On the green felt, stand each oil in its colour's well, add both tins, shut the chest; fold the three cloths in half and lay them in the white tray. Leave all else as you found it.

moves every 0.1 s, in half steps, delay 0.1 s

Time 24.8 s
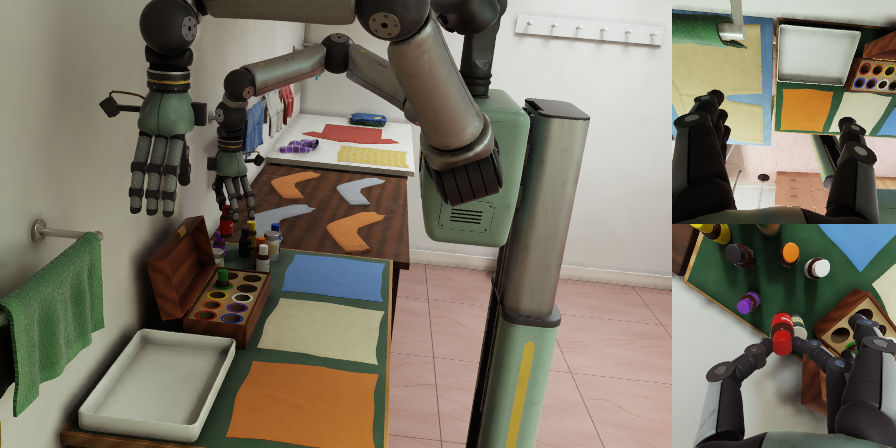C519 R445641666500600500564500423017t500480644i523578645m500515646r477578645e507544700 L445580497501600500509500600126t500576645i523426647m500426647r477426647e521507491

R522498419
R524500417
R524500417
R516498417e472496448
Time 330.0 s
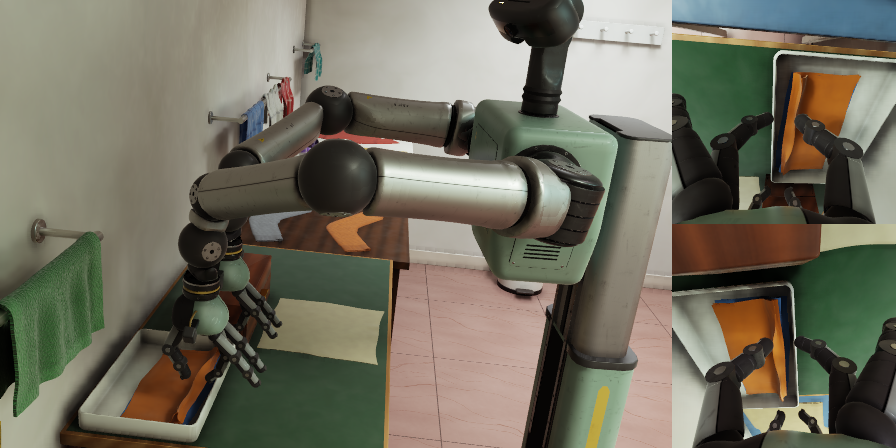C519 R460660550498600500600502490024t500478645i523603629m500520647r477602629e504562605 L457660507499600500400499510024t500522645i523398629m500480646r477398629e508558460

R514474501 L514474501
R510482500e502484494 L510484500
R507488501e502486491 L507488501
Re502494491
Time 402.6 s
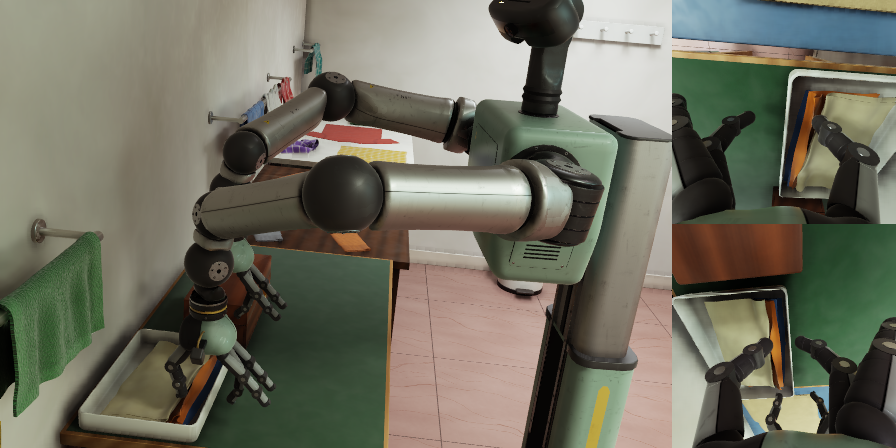C519 R462653552500600500600500490028t500476645i523602630m500522647r477599633e505557608 L461667501500600500400500510070t500544645i523398629m500457646r477397629e510562455

R526488502t500488500m500512500e503486510 L512464501t500512500m500488500
R534484501t500488500m500512500e505474509 L516456502t500513500m500488500
R539480502t500487500m500512500e506474512 L524454501t500514500m500488500
R542478502t500487500m500512500 L533456500t500512500m500488500
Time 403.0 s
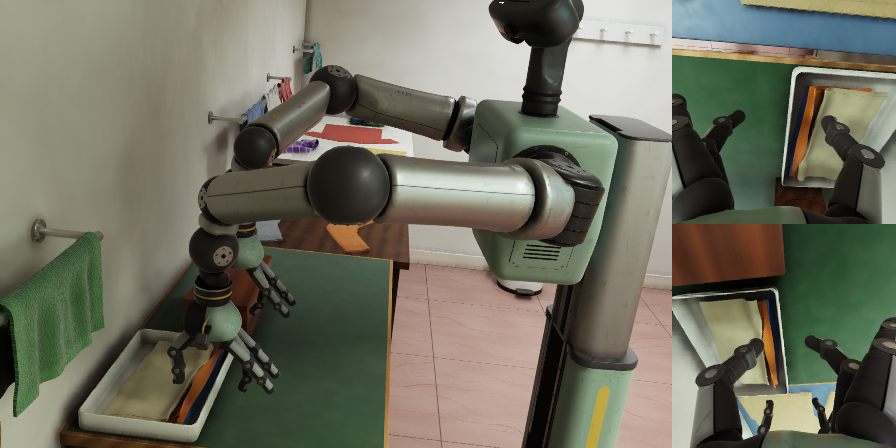C519 R467651552500600500600500491051t500465645i523602630m500534647r477599633e505553610 L463660501500600500400500510093t500556645i523398629m500445647r477397629e511559453

R543478500t500487500m500512500 L536460503t500512500m500489500
R543480500t500487500m500512500 L540464501t500509500m500489500e514472485
R542480502t500487500m500512500e506478512 L542466502t500509500e516462489
R543480503t500487500m500512500e509468507 L543464503t500505500m500496500e516468489
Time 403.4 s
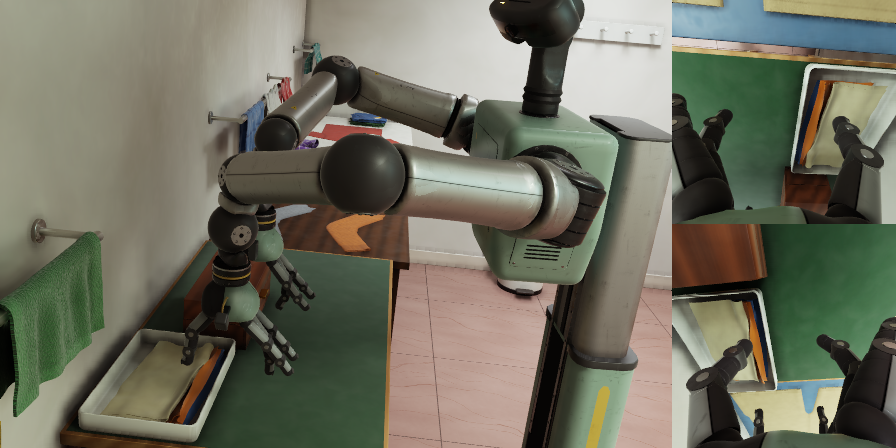C519 R476647551500600500600500490079t500451645i523602630m500548647r477599633e506549614 L470652501500600500400500510122t500570646i523398629m500430647r477397629e515553449

R542482502t500486500m500512500e508476506 L542466505t500503499
R534482501t500488499m500511499e505486506 L537468501
R527486501t500488499m500511499 L532474502e512476494
R522490502t500488500m500511500 L525478504t500501500e510470500
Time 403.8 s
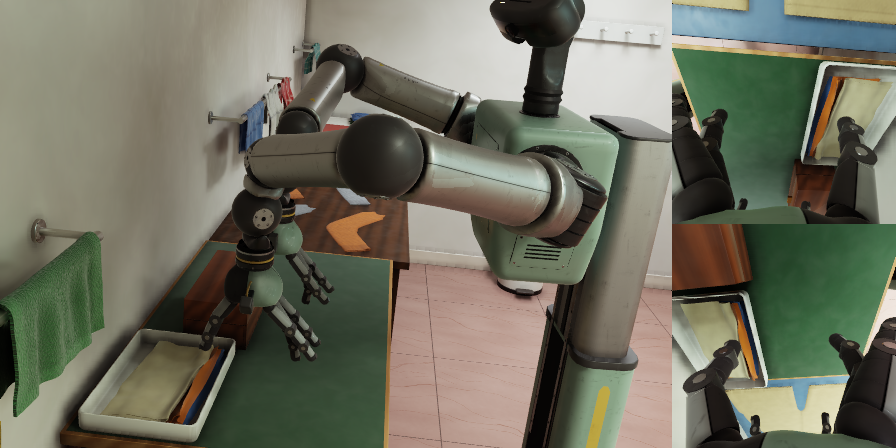C519 R484643552500600500600500490108t500437646i523602630m500563647r477599633e508544616 L479645502500600500400500510126t500574645i523398629m500426647r477397629e519548445

R516492502t500493501m500508500 L518484503e506480502
R510494503t500496500m500504500 L512490501e503494500
R506496502t500498500 L507496501e500500500
Rt500498499 Le498500503
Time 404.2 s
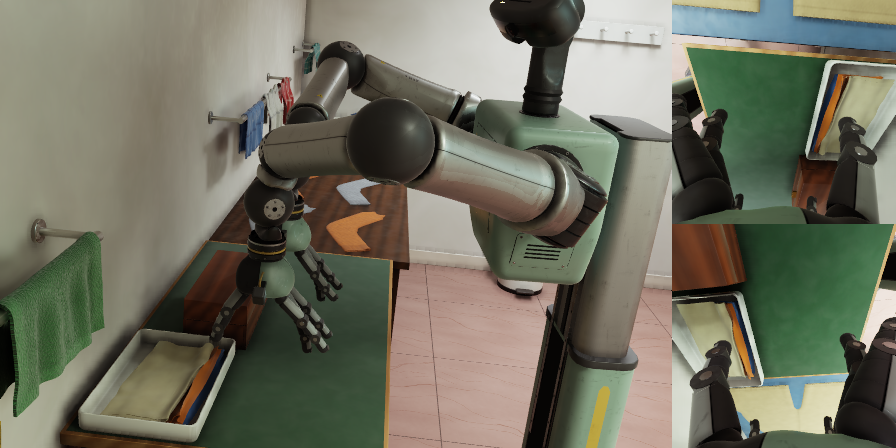C519 R487641552500600500600500490126t500427646i523602630m500574647r477599633e509543618 L482641502500600500400500510126t500576645i523398629m500426647r477397629e521543444

hold
hold
hold
hold
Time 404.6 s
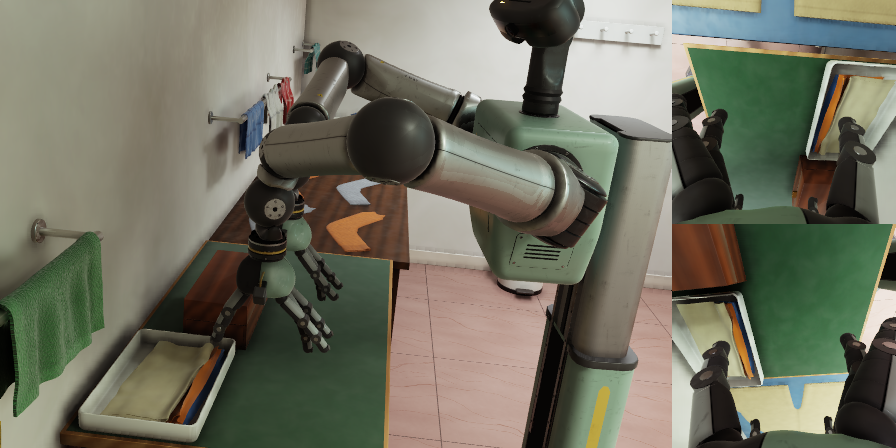C519 R487641551500600500600500490126t500425645i523602630m500574647r477599633e509543617 L482641502500600500400500510126t500576645i523398629m500426647r477397629e521543444

hold
hold
hold
hold
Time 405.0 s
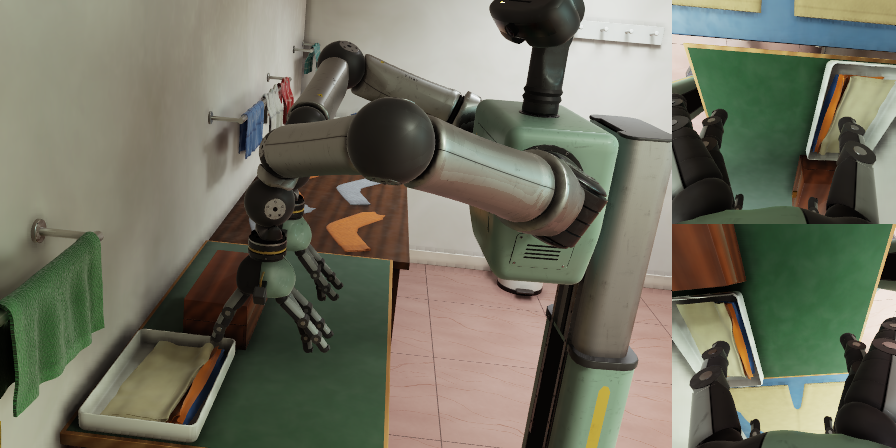C519 R487641551500600500600500490126t500425645i523602630m500574647r477599633e509543617 L482641502500600500400500510126t500576645i523398629m500426647r477397629e521543444

done
